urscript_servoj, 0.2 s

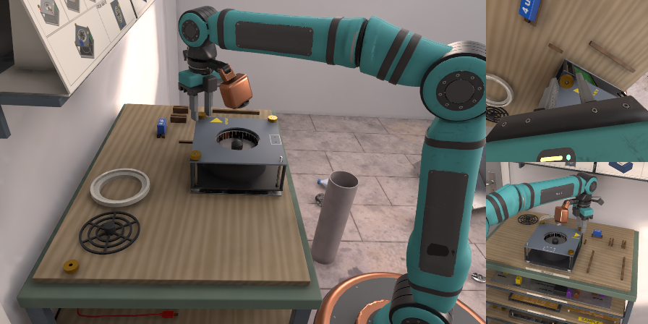R joints 23 8 87 0 85 -162, 682 -270 125, 0 -1 -100, -66 -75 0, 34. Camera 528 585 560, 3 -83 -56, -99 -8 7
servoj([0.4094, 0.1324, 1.5239, -0.0050, 1.4804, -2.8315])
rq_move(176)

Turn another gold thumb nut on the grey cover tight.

servoj([0.4102, 0.1325, 1.5248, -0.0032, 1.4797, -2.8308])
rq_move(210)
